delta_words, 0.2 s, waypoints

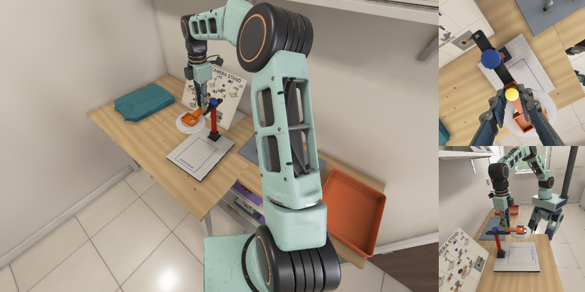R -76 457 610, 0 100 0, 57 0 -82, 25. Base. Camera 753, 0 78 63, 100 0 0

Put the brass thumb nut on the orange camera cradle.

R left 1 down 2 cw 26 close 25 B500500500
